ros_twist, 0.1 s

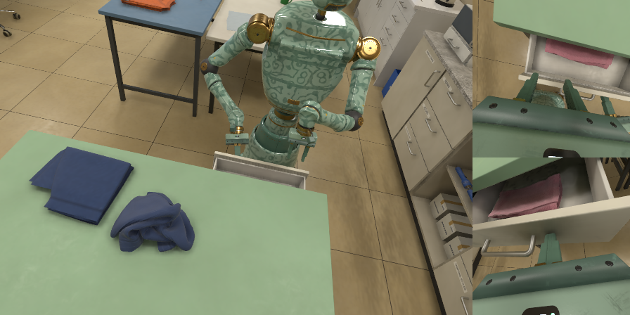R 430 -213 725, 79 24 -57, 20 -97 -14, 0. L 488 28 879, 26 2 -97, -1 -100 -2, 51. Base. Camera 1368 -222 1756, -68 0 -74, -15 98 14

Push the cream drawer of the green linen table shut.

right_twist: {linear: {x: 0.093, y: 0.000, z: 0.000}, angular: {x: 0.00, y: 0.00, z: 0.00}}
right_gripper: {position: 0.000}
left_twist: {linear: {x: 0.000, y: 0.000, z: 0.000}, angular: {x: 0.00, y: 0.00, z: 0.00}}
left_gripper: {position: 0.051}
cmd_vel: {linear: {x: 0.000, y: 0.000}, angular: {z: 0.00}}
